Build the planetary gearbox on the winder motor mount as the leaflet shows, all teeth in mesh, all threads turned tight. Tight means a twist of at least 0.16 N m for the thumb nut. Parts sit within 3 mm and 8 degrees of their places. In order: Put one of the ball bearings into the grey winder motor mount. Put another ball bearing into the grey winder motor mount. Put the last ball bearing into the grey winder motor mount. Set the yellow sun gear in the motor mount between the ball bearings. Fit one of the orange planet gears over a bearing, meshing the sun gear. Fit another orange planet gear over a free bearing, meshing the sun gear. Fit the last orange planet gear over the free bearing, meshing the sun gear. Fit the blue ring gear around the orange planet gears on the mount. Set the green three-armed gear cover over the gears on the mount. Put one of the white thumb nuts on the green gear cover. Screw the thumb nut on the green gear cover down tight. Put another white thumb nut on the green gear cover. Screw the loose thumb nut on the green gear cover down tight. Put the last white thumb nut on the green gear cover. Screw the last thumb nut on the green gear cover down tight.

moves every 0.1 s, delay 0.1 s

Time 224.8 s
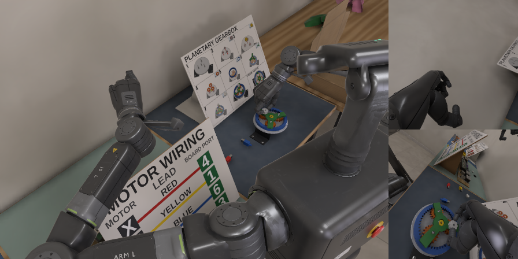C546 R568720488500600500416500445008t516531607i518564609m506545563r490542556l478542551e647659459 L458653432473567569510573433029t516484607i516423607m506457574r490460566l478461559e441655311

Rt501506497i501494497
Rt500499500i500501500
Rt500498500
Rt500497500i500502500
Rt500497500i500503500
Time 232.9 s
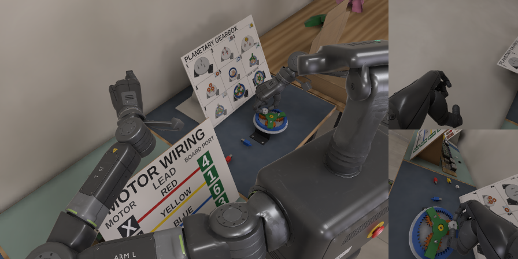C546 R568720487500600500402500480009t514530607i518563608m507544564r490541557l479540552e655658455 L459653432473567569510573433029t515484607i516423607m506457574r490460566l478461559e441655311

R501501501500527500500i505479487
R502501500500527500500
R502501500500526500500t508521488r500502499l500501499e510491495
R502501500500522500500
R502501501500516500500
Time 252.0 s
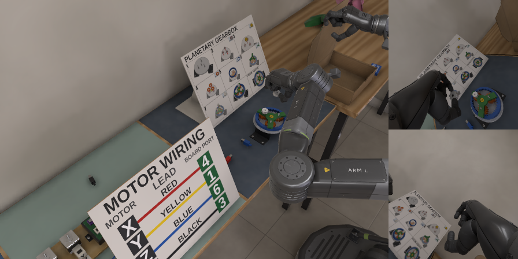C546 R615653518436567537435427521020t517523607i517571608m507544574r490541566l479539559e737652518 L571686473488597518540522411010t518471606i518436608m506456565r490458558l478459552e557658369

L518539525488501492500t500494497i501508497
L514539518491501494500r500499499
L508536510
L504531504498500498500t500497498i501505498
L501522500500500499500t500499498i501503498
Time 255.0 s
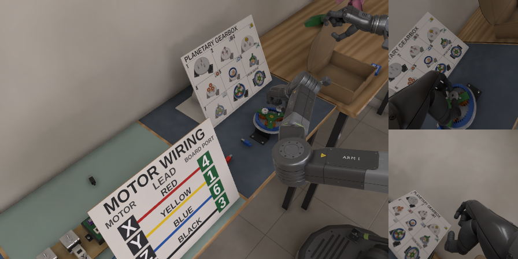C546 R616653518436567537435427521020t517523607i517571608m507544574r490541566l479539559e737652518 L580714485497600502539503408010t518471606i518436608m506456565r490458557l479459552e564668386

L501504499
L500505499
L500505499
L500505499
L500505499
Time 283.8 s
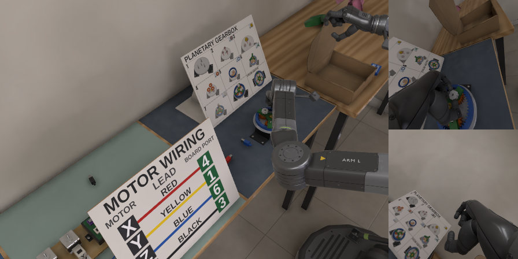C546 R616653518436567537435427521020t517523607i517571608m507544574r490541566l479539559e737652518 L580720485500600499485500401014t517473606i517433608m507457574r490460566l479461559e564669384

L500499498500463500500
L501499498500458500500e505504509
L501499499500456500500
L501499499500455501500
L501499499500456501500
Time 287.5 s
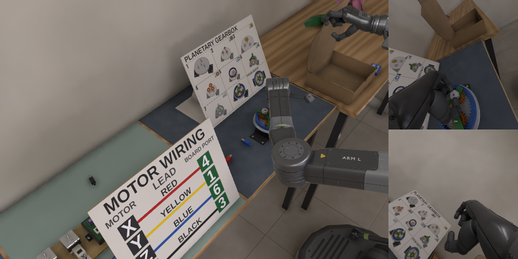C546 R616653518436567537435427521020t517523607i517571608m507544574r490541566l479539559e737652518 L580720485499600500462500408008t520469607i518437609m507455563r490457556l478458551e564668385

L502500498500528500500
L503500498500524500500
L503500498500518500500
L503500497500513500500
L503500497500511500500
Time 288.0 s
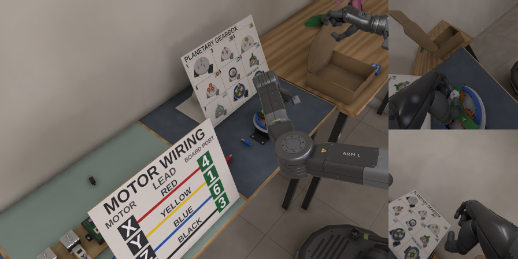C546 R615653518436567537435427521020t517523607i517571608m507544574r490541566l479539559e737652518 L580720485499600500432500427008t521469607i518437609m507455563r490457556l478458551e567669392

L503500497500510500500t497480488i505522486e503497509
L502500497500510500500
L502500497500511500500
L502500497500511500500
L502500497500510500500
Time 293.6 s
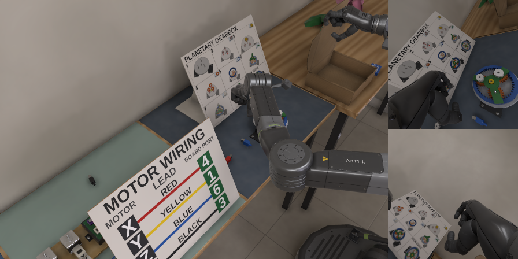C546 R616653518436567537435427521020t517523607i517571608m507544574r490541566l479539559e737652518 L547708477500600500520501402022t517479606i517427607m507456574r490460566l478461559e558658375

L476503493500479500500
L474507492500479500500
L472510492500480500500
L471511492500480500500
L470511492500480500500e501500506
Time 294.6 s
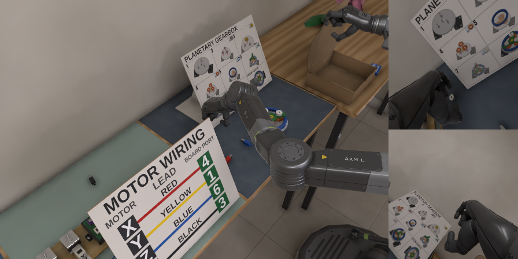C546 R615653518436567537435427521020t517523607i517571608m507544574r490541566l479539559e737652518 L520717471500600500577500437022t517479606i517427607m507456574r490460566l478461559e559660378

L471513491500480500500
L473514493500482501500
L478515494500484501500
L484515495500488500500
L490514496500493500500
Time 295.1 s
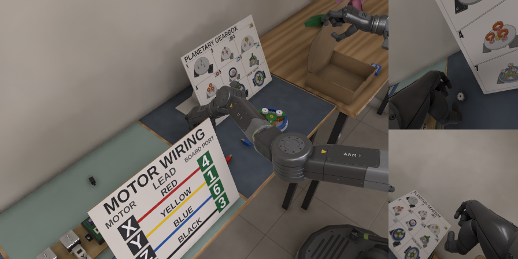C546 R615653518436567537435427521020t517523607i517571608m507544574r490541566l479539559e737652518 L507724468500600500593500462022t517479606i517427607m507456574r490460566l478461559e562663385

L495511497
L499506499
hold
L501500499
hold
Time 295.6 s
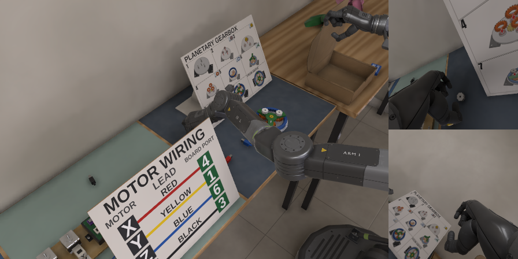C546 R616653518436567537435427521020t517523607i517571608m507544574r490541566l479539559e737652518 L506728467500600500594500466022t517479606i517427607m507456574r490460566l478461559e564665388

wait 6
L500498500
hold
hold
hold
L500503499
L499509500
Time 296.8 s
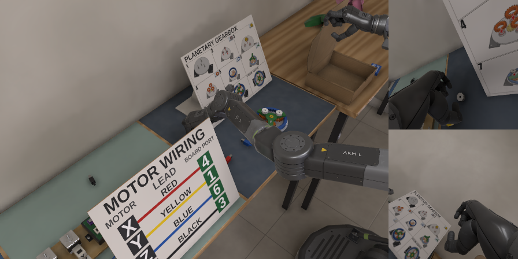C546 R616653518436567537435427521020t517523607i517571608m507544574r490541566l479539559e737652518 L505728467500600500594500466022t517479606i517427607m507456574r490460566l478461559e564665389

L499517501
L499521501
L499520500
L499514500
L500508499
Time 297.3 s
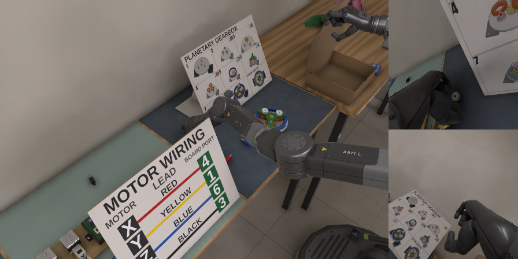C546 R616653518436567537435427521020t517523607i517571608m507544574r490541566l479539559e737652518 L505736468500600500594500466022t517479606i517427607m507456574r490460566l478461559e567669392

hold
L500500498
hold
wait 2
Lt500495500i500504500
hold
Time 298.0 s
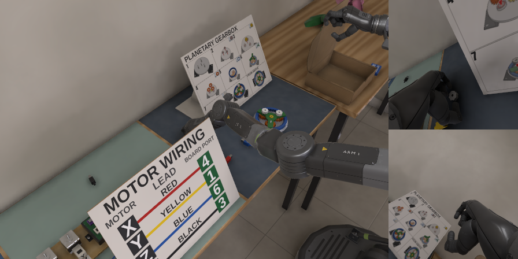C546 R616653518436567537435427521020t517523607i517571608m507544574r490541566l479539559e737652518 L505738468500600500594500466022t517478606i517427607m507456574r490460566l478461559e568670393

Li500504501
Li500504501
Li501505500
Lt501499500i501505500
Lt501497500i501505500
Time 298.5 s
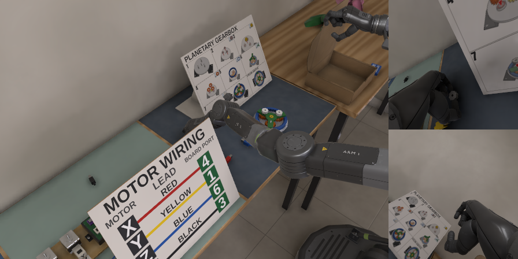C546 R616653518436567537435427521020t517523607i517571608m507544574r490541566l479539559e737652518 L505738468500600500594500466013t517473606i518435608m507456574r490460566l478461559e568670394

Li500505500
Lt500496500i500505500
Lt500499499i500502499
Lt500496498i501504497m500500497r500500498l501500498
Lt500493497i501507496r500500497
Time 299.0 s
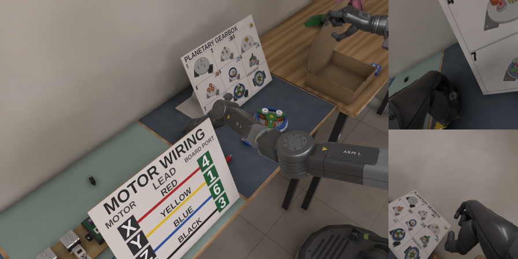C546 R616653518436567537435427521020t517523607i517571608m507544574r490541566l479539559e737652518 L505738468500600500594500466010t517472607i518438608m507456574r490460566l478461559e568670393

Lm500500497l501499497
Lt501493497i502510496m500500497r500500497
Lm500500497r500500497l501500498
Lt500493497m500500497r500500497l500500498
hold
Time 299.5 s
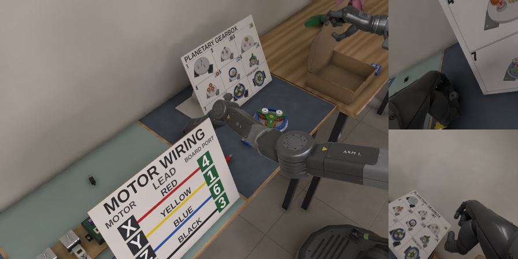C546 R616653518436567537435427521020t517523607i517571608m507544574r490541566l479539559e737652518 L505738468500600500594500466009t518470607i518438609m507456569r490460561l479460556e568670393

Lm500500497r500500497l500500498
L501499499
L501496499m500500497r500499497l500499498
L500491499
L500485499m500499498l500499498
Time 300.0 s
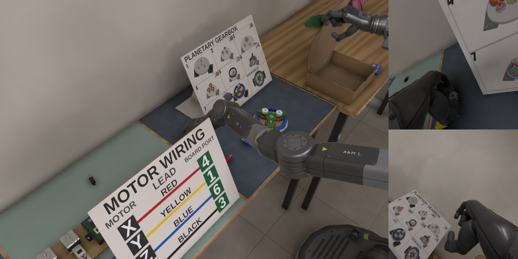C546 R615653518436567537435427521020t517523607i517571608m507544574r490541566l479539559e737652518 L505738468500600500594500466008t518470607i518438609m507456565r490459558l479460553e568670393

L504477499e492487492
L509470500500501500500m500499498r499499499l500499499
L519465500500504500500
L530465502500506500500
L540466503500508500500r500498499
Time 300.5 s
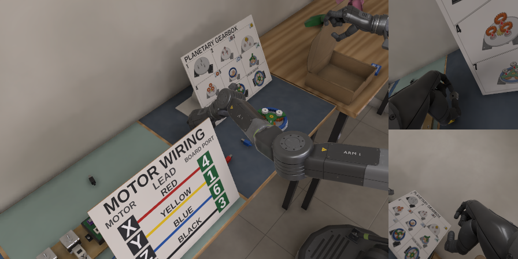C546 R616653518436567537435427521020t517523607i517571608m507544574r490541566l479539559e737652518 L509725468500600500593500463009t518470607i518438609m507455562r490458556l478458551e564665388

L547469504500509500500
L551472504499510499500e493488485
L553474504499510499500e494486489
L554478504500510499500
L555483505500510499500
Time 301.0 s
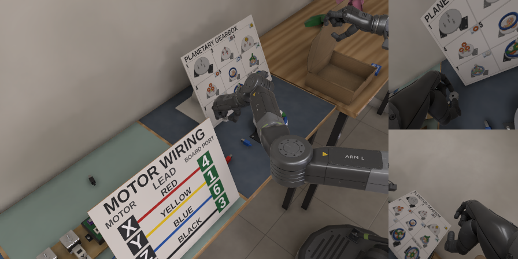C546 R616653518436567537435427521020t517523607i517571608m507544574r490541566l479539559e737652518 L532712471499600500587501450009t518470607i518438609m507455562r490457555l478458551e559659379

L556490505500509499500
L558495505500509500500
L557500505500508500500
L555502504499508500500
L546504503499506499500e505503512
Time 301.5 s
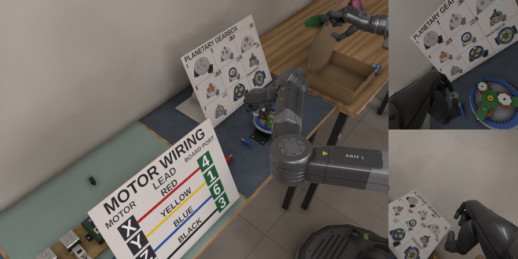C546 R616653518436567537435427521020t517523607i517571608m507544574r490541566l479539559e737652518 L559709474499600500579501438009t518470607i518438609m507455562r490457555l478458551e559658379

L536506502500505499500e504502510
L522507501
L511509500
L503507500
L501506499
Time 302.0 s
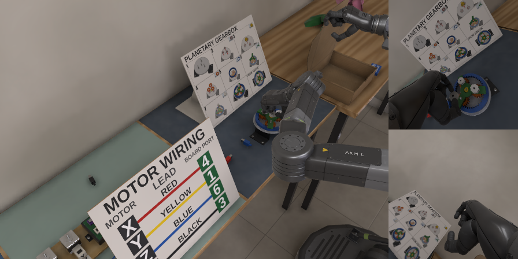C546 R616653518436567537435427521020t517523607i517571608m507544574r490541566l479539559e737652518 L572712475500600500575500434009t518470607i518438609m507455562r490457555l478458551e561660384

L500504499
L500503498
hold
hold
hold
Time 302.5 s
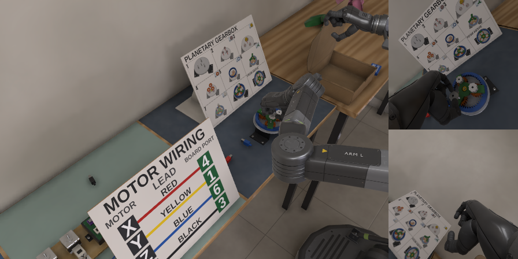C546 R616653518436567537436427521020t517523607i517571608m507544574r490541566l479539559e737652518 L572714475500600500575500434009t518470607i518438609m507455562r490457555l478458551e561662384

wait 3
L499499499500501500500
L498499500500501499500
L498500500
L499502499
L500504499
L500505499
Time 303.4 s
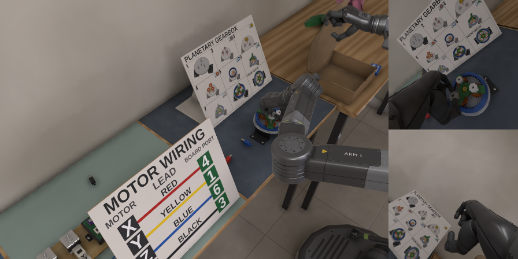C546 R616653518436567537435427521020t517523607i517571608m507544574r490541566l479539559e737652518 L571715475501600500574499433009t518470607i518438609m507455562r490457555l478458551e561662383

L500504499
L500504498
L500505498
L500505498
L500504499
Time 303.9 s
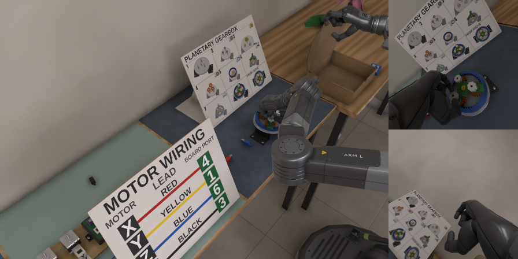C546 R616653518436567537435427521020t517523607i517571608m507544574r490541566l479539559e737652518 L571718475501600500574499433009t518470607i518438609m507455562r490457555l478458551e562663383

L501503499
L500503499
L500502499
L500499499
hold
hold
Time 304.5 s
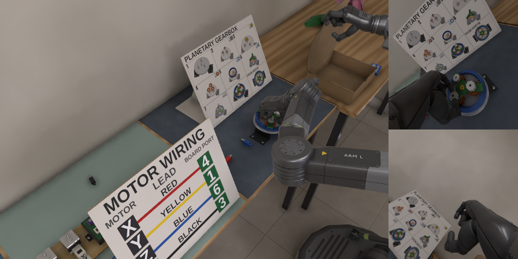C546 R616653518436567537436427521020t517523607i517571608m507544574r490541566l479539559e737652518 L571719475501600500574499433009t518470607i518438609m507455562r490457555l478458551e562664383

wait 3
Lt499494497i501507496
Lt500498499i500503499
Lt500501500i500499500
L499499498t500502500
Lt500503500i500498500
Lt500503500i500497500
L500499499t499504500i499494500m500501502r500501501l500501501
Lt499502499i499496499m500501506r500501502l500500503
Lt499500499m500502507r500502506l500501504
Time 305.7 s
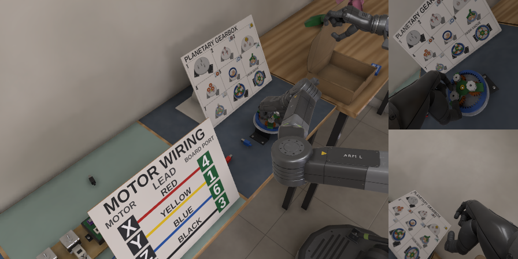C546 R616653518436567537435427521020t517523607i517571608m507544574r490541566l479539559e737652518 L571719475501600500574499433016t517475607i518433609m507456563r490457556l478459551e562664383

Lm500501507r500501504l501503504
Lt500499500m499500506r500501506l501502505
L500499498500497500500r500501505l500500503
L501499498500492500500m500499503l500500503
L501499498500487500500r500500502
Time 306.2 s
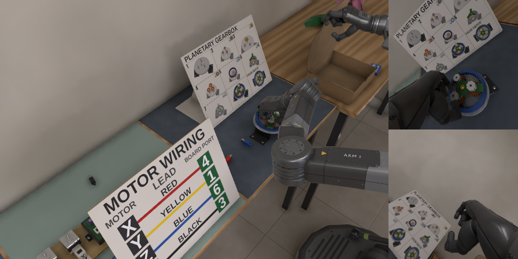C546 R616653518436567537435427521020t517523607i517571608m507544574r490541566l479539559e737652518 L571719475501600500576499435016t517475606i517432608m506457573r490460564l478460558e562664384

L502499499500484501500r500500501
L501499498500485501500l501500501
L501499498500488501500
L500499498500493500500
hold
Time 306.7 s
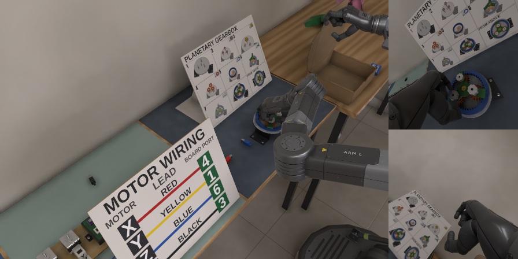C546 R616653518436567537436427521020t517523607i517571608m507544574r490541566l479539559e737652518 L572719475500600500588500453016t517474606i517432608m506456574r490460566l479461560e564666388

hold
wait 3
L502500498t500498499i500502499
L505501497t501496499i501504499m500500498r500500498l500500498
L508501499t500499500i500502500m499500500r499500500l500500499
L509501503i500500501r500500501l500500501
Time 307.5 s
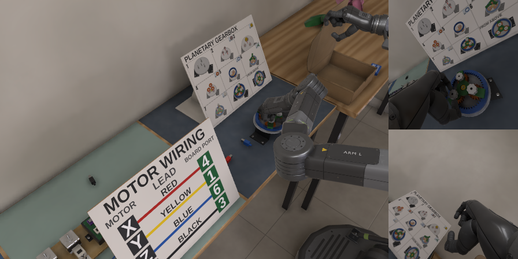C546 R616653518436567537435427521020t517523607i517571608m507544574r490541566l479539559e737652518 L572719474500600500589500454013t517472606i517433608m506456573r490460565l479461559e565667389

L512500503i500501500m500500501l500500501
L512500502
L503499503i500504498
L492500506i501506497e501496504
L482499508i501506498
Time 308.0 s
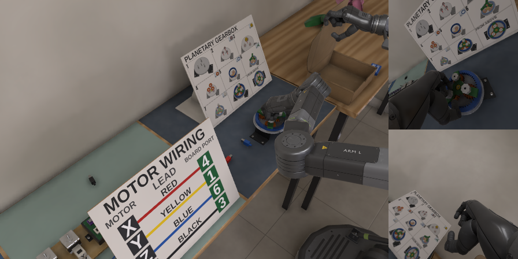C546 R616653518436567537436427521020t517523607i517571608m507544574r490541566l479539559e737652518 L575720477500600500589499454015t517473606i517431608m506456574r490460566l479461560e566667391

L481498509i500502500
L489499502i500499501
L497499495t500499500
L500499489
L498499486
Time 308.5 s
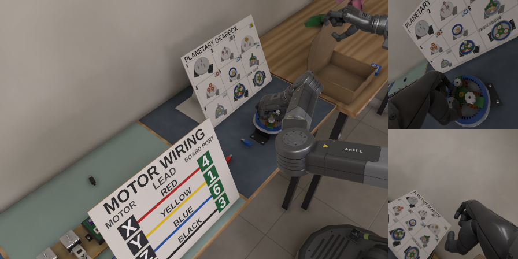C546 R616653518436567537436427521020t517523607i517571608m507544574r490541566l479539559e737652518 L571720479501600500589499454014t519474607i517433608m506456574r490460566l479461560e566666392

L495499485t497499499
L490499487
L487500491t495498499
L486500494t495497498
L494500493
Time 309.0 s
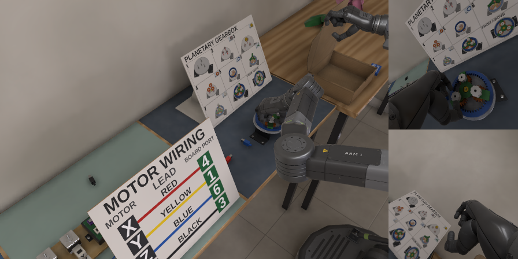C546 R616652517435567537436426521020t517523607i517571608m507544574r490541566l479539559e737652518 L569720474500600500589499454017t518476608i517433608m506456574r490460566l479461560e564666387

L505500492t499495497
L517500491e499500499
L520499490t502500500
L512498495t502502501
L502498502
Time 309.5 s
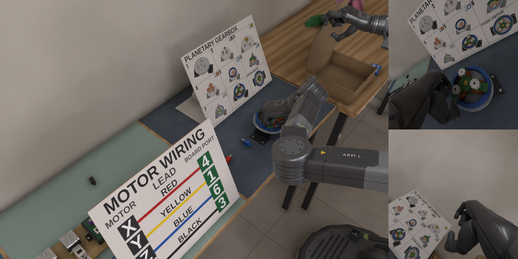C546 R615653518436567537435427521020t517523607i517571608m507544574r490541566l479539559e737652518 L573720471500600500589500454013t516472605i517431608m506456574r490460566l479461560e563666386

L499499508i500503499
L501499511
L505499511
L509499510i500503499
L512499506
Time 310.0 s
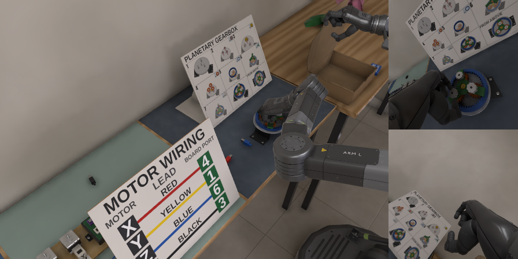C546 R615653518436567537435427521020t517523607i517571608m507544574r490541566l479539559e737652518 L573720474500600500589500455015t517473606i517431608m506456574r490460566l479461560e565667389

L512499503i501504498
L503499503
L492499506i501507497
L482499508i501506498
L481499508i500501500
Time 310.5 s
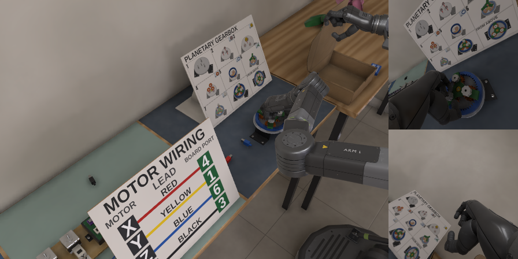C546 R616653518436567537436426521020t517523607i517571608m507544574r490541566l479539559e737652518 L574720478500600500589500454013t517474606i518435607m506456574r490460566l479461560e566667392

L488499502i500498501
L498499495t500499500i499497501e497496496
L500499488
L498499486
L494499486t497499500
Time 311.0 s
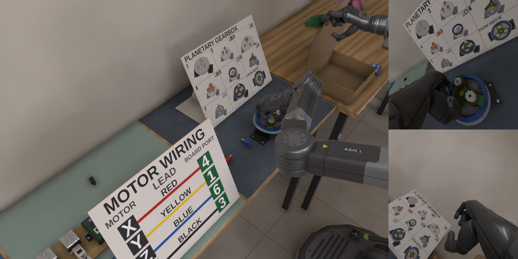C546 R616653518436567537436427521020t517523607i517571608m507544574r490541566l479539559e737652518 L571720478501600500589499454014t520474607i517433607m506456574r490460566l479461560e565666391

L491500487
L487500490t495498499
L486500494
L494500494t495496498
L505500492
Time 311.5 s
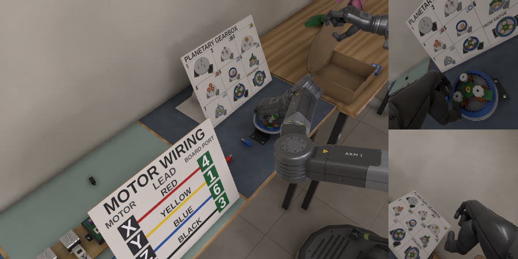C546 R616652517435567537436426521020t517523607i517571608m507544574r490541566l479539559e737652518 L568719473500600500589499454016t516475608i517433607m506456574r490460566l479461560e564666387

L517500490t500496498
L519499490t502500500
L512499495t503501500
L502499502t502502501
L499500508
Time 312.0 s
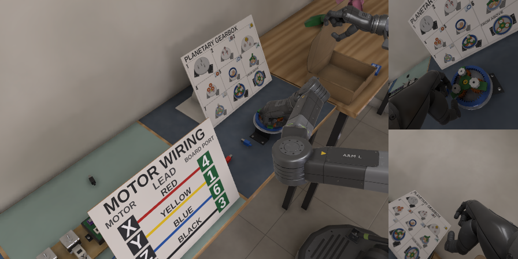C546 R616653518436567537436427521020t517523607i517571608m507544574r490541566l479539559e737652518 L573720471500600500589500455014t517472606i517431608m506456574r490460566l479461560e563667386

L501499511i500503500
L506499512
L509498510
L512499506e504498510
L511499502i501504498
